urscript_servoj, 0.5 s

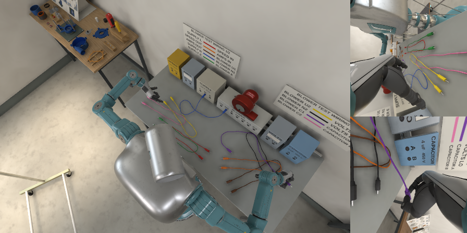R joints 13 55 -11 111 9 -80 13, 463 -516 93, -5 -64 -77, 100 -7 -1, 3, tips 18 34 106, 18 58 108, 7 45 62. L joints -15 69 24 96 122 -83 -133, 381 423 144, 58 -27 -77, 42 91 0, 72, tips 15 12 123, 15 -105 124, 6 -44 74. Torso joints 351. Base. Camera 25 -246 1358, 23 35 -91, 68 -72 -11
servoj([0.2210, 0.9608, -0.1840, 1.9379, 0.1566, -1.3901, 0.2326]) # right
rq_move(247) # right
set_thumb([0.018, 0.034, 0.106]) # right
set_index([0.018, 0.058, 0.108]) # right
set_middle([0.007, 0.045, 0.062]) # right
servoj([-0.2613, 1.2125, 0.4183, 1.6744, 2.1348, -1.4411, -2.3233]) # left
rq_move(64) # left
set_thumb([0.015, 0.012, 0.123]) # left
set_index([0.015, -0.105, 0.124]) # left
set_middle([0.006, -0.044, 0.074]) # left
set_torso([0.351])
set_base([0.000, 0.000, 0.0000])

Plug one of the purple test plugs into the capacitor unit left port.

servoj([0.2215, 0.9605, -0.1851, 1.9429, 0.1542, -1.3953, 0.2336]) # right
rq_move(255) # right
set_thumb([0.018, 0.041, 0.102]) # right
set_index([0.020, 0.051, 0.104]) # right
servoj([-0.2620, 1.2113, 0.4197, 1.6699, 2.1358, -1.4445, -2.3274]) # left
set_index([0.016, -0.106, 0.124]) # left
set_base([-0.001, -0.105, 0.0020])
